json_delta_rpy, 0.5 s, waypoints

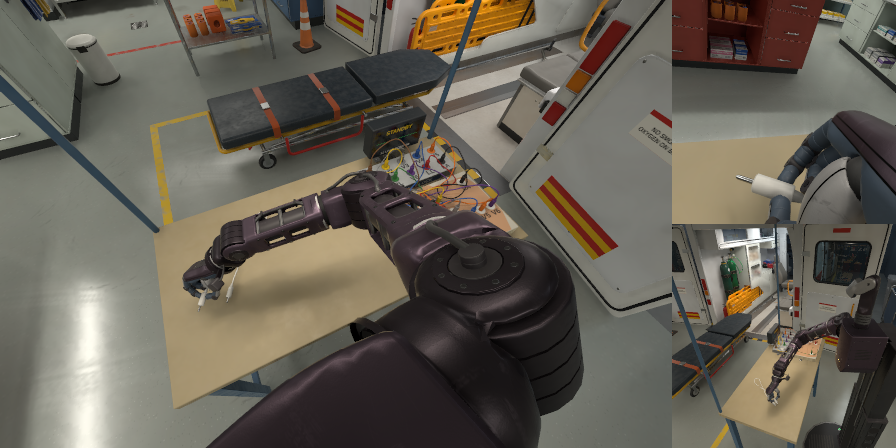R 448 54 941, -26 33 -91, 80 60 -1, 2, tips 13 27 90, 15 47 92, 6 37 57, -8 33 52, -17 33 47. Base. Head -40 57. Camera 105 -48 1551, 41 -35 -84, -65 -76 0

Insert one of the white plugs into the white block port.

{"arm": {"position": {"x": 2.8, "y": -126.8, "z": 67.7}, "rotation": {"roll": -17.7, "pitch": -12.1, "yaw": -6.8}, "grip": 0.00, "thumb": {"thumb_x": 2.9, "thumb_y": 17.0, "thumb_z": -9.0}, "index": {"index_x": 3.3, "index_y": -15.9, "index_z": -11.0}, "middle": {"middle_x": 0.0, "middle_y": 1.1, "middle_z": -4.1}, "ring": {"ring_x": 0.1, "ring_y": 0.9, "ring_z": -3.5}, "little": {"little_x": -0.3, "little_y": 1.1, "little_z": -3.0}}, "base": {"forward": 0.0, "left": -0.2, "turn_left": 0.0}, "head": {"pan": 0.5, "tilt": -0.1}}
